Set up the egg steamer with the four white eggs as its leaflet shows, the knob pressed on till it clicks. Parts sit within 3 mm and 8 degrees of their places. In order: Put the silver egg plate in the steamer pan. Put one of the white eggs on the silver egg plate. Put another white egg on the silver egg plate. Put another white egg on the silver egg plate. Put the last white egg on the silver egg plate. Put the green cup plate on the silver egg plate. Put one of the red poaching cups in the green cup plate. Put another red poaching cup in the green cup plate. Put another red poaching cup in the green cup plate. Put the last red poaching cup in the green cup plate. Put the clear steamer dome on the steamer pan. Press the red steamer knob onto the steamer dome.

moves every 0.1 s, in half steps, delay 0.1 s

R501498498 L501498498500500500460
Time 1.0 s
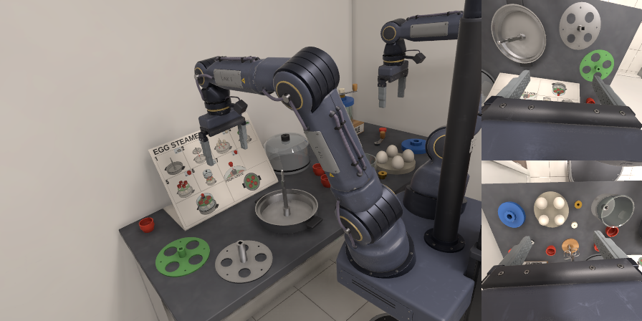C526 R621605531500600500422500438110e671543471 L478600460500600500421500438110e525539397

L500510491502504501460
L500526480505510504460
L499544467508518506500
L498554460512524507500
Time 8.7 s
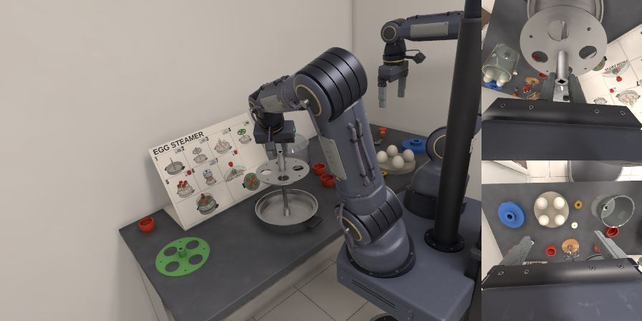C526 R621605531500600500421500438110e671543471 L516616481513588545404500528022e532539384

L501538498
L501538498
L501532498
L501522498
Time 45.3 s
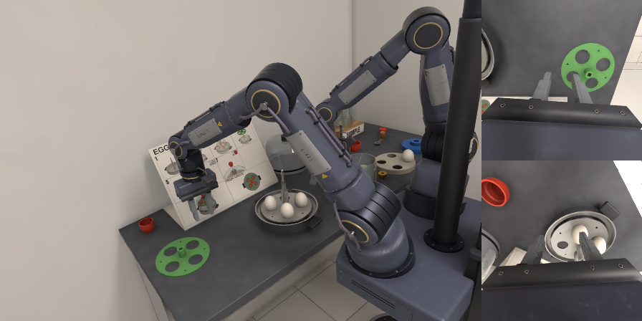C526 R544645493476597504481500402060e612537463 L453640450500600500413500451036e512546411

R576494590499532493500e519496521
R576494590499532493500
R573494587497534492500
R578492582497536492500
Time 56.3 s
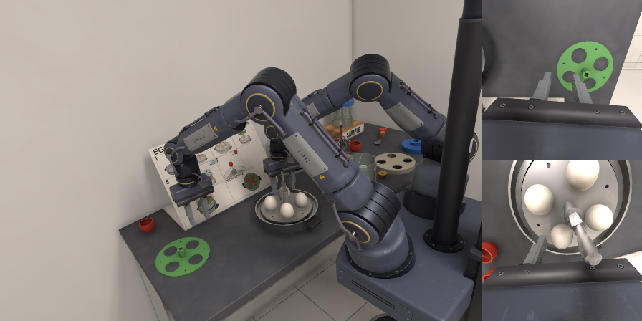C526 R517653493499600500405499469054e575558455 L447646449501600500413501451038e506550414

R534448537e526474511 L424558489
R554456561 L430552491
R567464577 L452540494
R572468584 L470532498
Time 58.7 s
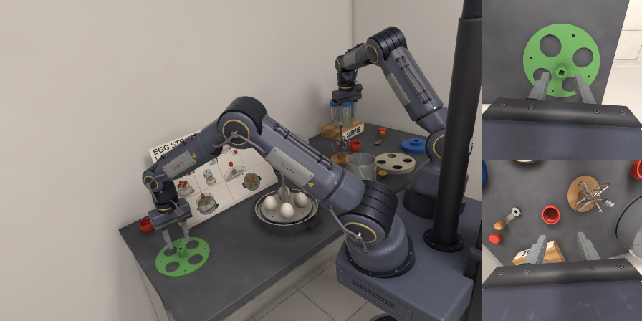C526 R599638584500600500405500468054e606553510 L431660447499600500412499452044e494562420

R518514510
hold
hold
hold
hold
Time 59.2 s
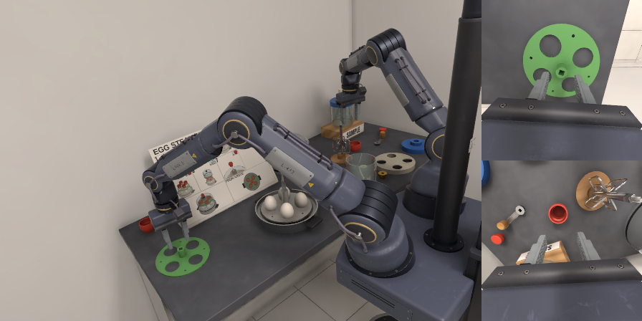C526 R601640585500600500405500468054e606554511 L431660447499600500412499452044e494562420

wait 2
R502498496
hold
R501500498
hold
L503500499
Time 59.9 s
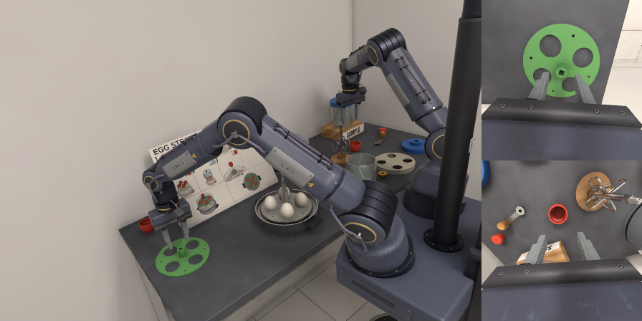C526 R601640585500600500405500468054e606554511 L431660447499600500412499452044e494562420

L503512499
L503524499501500498500
L501532498
L501534498500500500460
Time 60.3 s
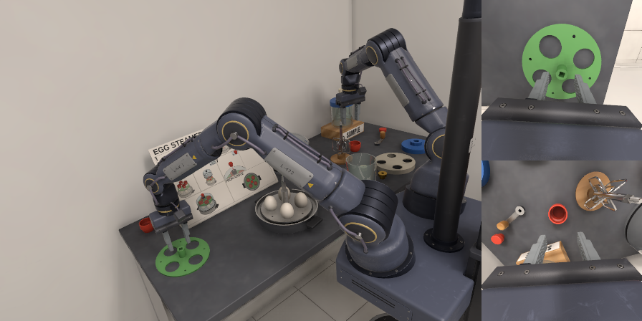C526 R601640585500600500405500468054e606554511 L431663447500600500412500452044e492565420

L503530499500500500460
L503524499500500500460
hold
L500502500500500500460
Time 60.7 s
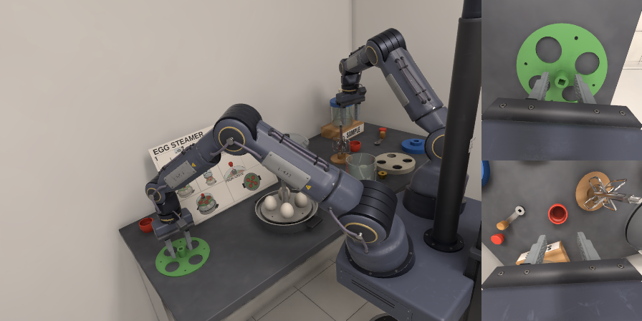C526 R601640585500600500405500468054e606554511 L431670447501600500412500452034e491567421

L502498501500500500473
hold
L503498499
hold
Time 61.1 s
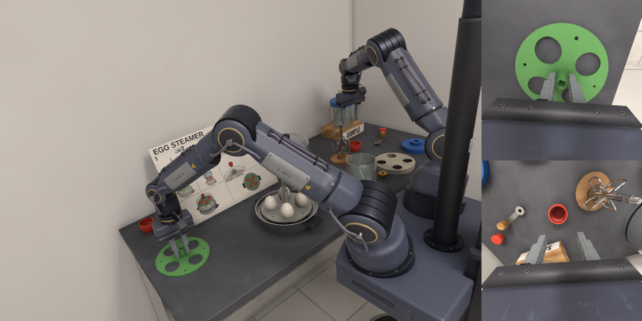C526 R601640585500600500405500468054e606554511 L431670447500600500412500452022e490567421

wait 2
L506478501
L515456505500498500500
L540440513499494502500
R503498499 L567436523500490500500
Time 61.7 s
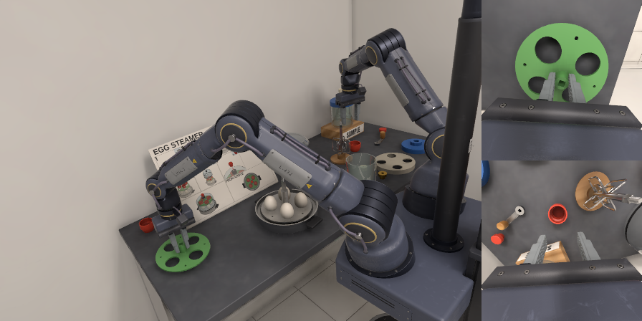C526 R601640585500600500405500468054e606554511 L434663448500600500413500451022e495562420

L581438529500488500500
L588442532500486500500
L590444533500486500500
L588442532501484498500
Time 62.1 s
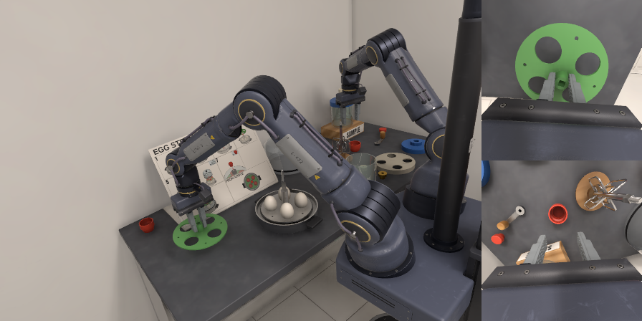C526 R601640585500600500405500469054e606554511 L452650455499600500418499443022e508550418

L588440532501484498500
L585440531499484497500
L585436531498484499500
L583432530500482500500
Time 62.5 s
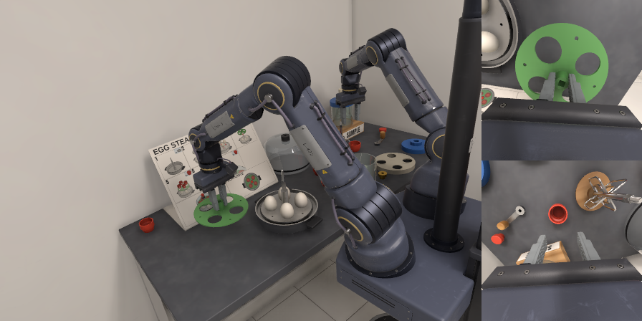C526 R601640585500600500405500468054e606554511 L470638462500600500426500433022e519543413

L581434529501484498500
L581436529501484498500
L584442532500484500500
L590450533500484500500
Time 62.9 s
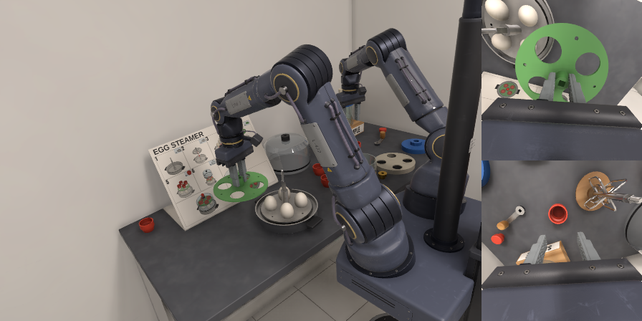C526 R601640585500600500405500468054e606554511 L487624469500600500434500425022e526539406

L596464535500486500500
L598478536501486498500
L592494534501488498500
L579504528501492498500
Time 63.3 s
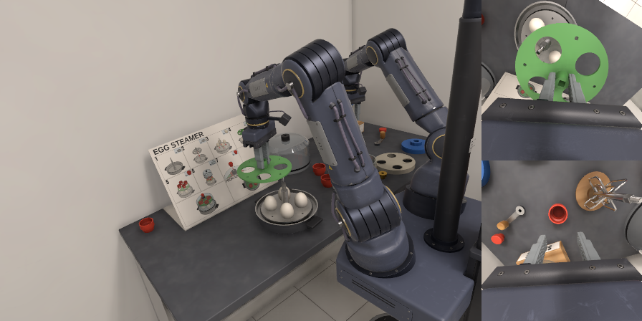C526 R601640585500600500405500468054e606554511 L506620477500600500442500418022e530537405

L560512522500494500500
L538516512500496500500
L520510504
hold
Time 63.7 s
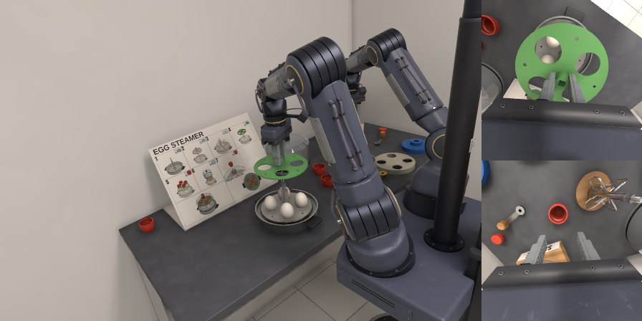C526 R601640585500600500405500468054e606554511 L516622481500600500445500417022e532537408

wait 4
L499500497
hold
hold
hold
L502508496
